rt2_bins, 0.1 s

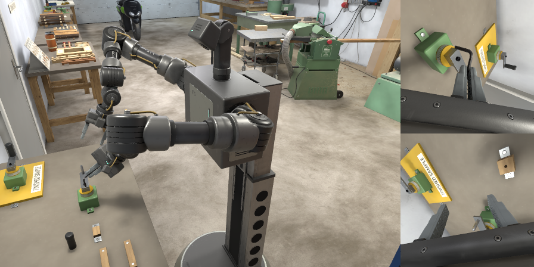R 526 -251 174, 50 1 -87, -85 18 -49, 70. L 557 -51 143, 70 -36 -62, 43 -48 76, 4. Base. Camera 524 908 807, -34 -80 -50, -92 40 0

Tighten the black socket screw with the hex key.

0 128 128 128 128 128 128 93 128 121 127 120 125 133 255 128 128 128
